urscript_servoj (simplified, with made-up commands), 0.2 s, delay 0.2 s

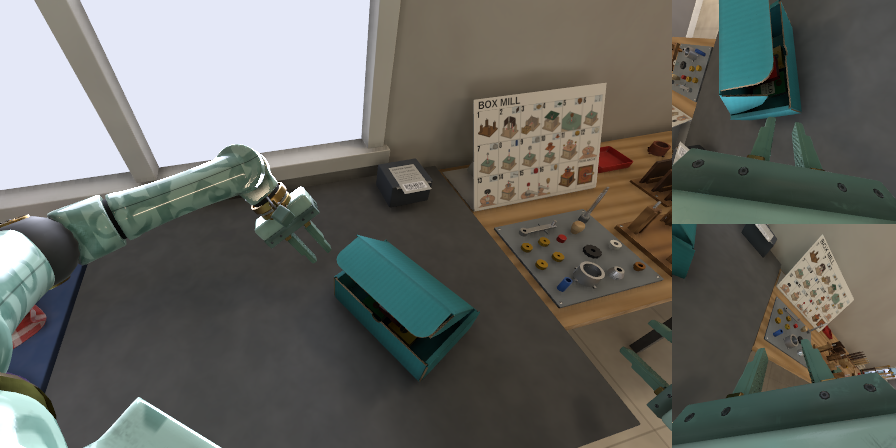R joints -2 31 2 112 60 -44 -74, 513 -300 155, 86 33 -40, 49 -24 84, 47. L joints 44 52 -47 92 115 -81 -94, 483 234 134, 8 -59 -80, -63 59 -51, 25. Torso joints 371. Base. Head 25 46. Camera 127 34 629, 63 29 -72, 42 -91 0
right: servoj([-0.0296, 0.5326, 0.0299, 1.9482, 1.0418, -0.7629, -1.2833])
right: rq_move(145)
left: servoj([0.7666, 0.9027, -0.8264, 1.6017, 2.0097, -1.4093, -1.6427])
left: rq_move(197)
set_torso([0.371])
set_base([0.000, 0.000, 0.0000])
set_head([0.4291, 0.8012])

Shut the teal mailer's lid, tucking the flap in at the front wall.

right: servoj([-0.1283, 0.5886, -0.1112, 2.0047, 1.4457, -0.6085, -1.5505])
right: rq_move(127)
left: servoj([0.8762, 0.8220, -0.9041, 1.4238, 2.0562, -1.4834, -1.3627])
left: rq_move(167)
set_torso([0.373])
set_base([0.000, 0.000, -0.0003])
